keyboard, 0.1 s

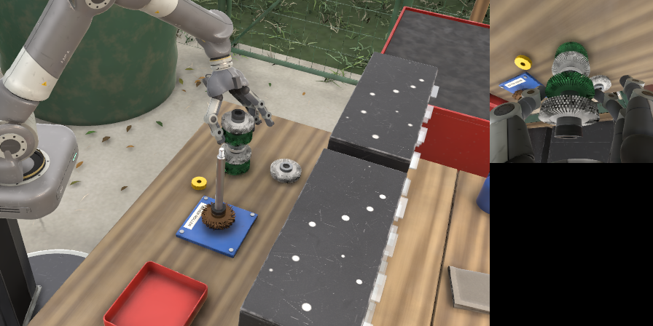R 37 882 1208, 28 89 -36, 80 0 60, 83, tips 0 -57 176, 30 95 176, 0 49 178, -30 95 176. Camera 1012, 4 64 77, 100 -7 0

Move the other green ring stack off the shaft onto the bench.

> f6 s1 x15
